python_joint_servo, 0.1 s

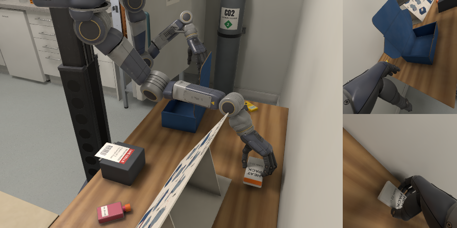R joints -12 42 41 56 -34 -52 -8, 647 -334 843, -5 -22 -97, 97 -24 0, 53, tips 15 12 124, 21 80 125, 4 81 125, -12 74 122, -27 76 109. L joints 32 10 0 114 40 -112 -63, 373 253 938, 0 0 -100, -63 78 0, 96, tips 15 9 124, 21 -102 126, 4 -102 126, -13 -102 122, -28 -101 104. Torso joints 641. Base. Camera 490 -1038 1507, -15 82 -56, 98 18 -1
right.servo_j([-0.206, 0.740, 0.712, 0.973, -0.599, -0.902, -0.145])
right.gripper.move(0.053)
right.move_thumb(0.015, 0.012, 0.124)
right.move_index(0.021, 0.080, 0.125)
right.move_middle(0.004, 0.081, 0.125)
right.move_ring(-0.012, 0.074, 0.122)
right.move_little(-0.027, 0.076, 0.109)
left.servo_j([0.550, 0.171, 0.003, 1.989, 0.704, -1.961, -1.105])
left.gripper.move(0.096)
left.move_thumb(0.015, 0.009, 0.124)
left.move_index(0.021, -0.102, 0.126)
left.move_middle(0.004, -0.102, 0.126)
left.move_ring(-0.013, -0.102, 0.122)
left.move_little(-0.028, -0.101, 0.104)
torso.move(0.641)
base.move(0.000, 0.000, 0.000)

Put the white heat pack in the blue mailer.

right.servo_j([-0.292, 0.721, 0.725, 1.180, -0.534, -1.075, -0.191])
right.gripper.move(0.039)
right.move_thumb(0.016, 0.027, 0.122)
right.move_index(0.020, 0.070, 0.124)
right.move_middle(0.004, 0.077, 0.124)
left.servo_j([0.551, 0.169, 0.004, 1.989, 0.703, -1.959, -1.107])
left.move_middle(0.003, -0.103, 0.126)
left.move_ring(-0.013, -0.103, 0.122)
left.move_little(-0.028, -0.102, 0.104)
